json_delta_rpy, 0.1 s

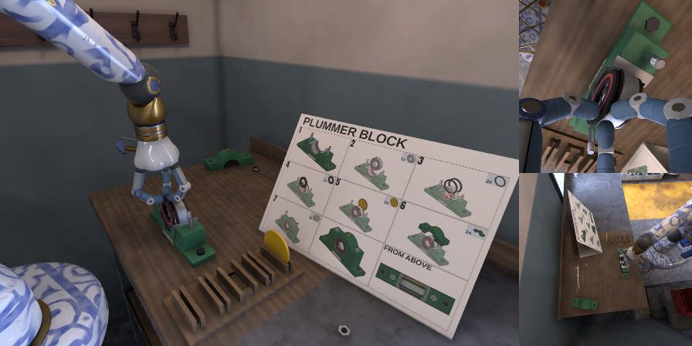R 405 9 955, 6 -1 -100, 95 -29 6, 14, tips 0 -15 132, 13 7 132, -13 8 132. Base. Camera 51 -475 1292, 75 50 -43, 56 -83 1

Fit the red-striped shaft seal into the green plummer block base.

{"arm": {"position": {"x": 0.0, "y": 0.0, "z": 3.0}}}
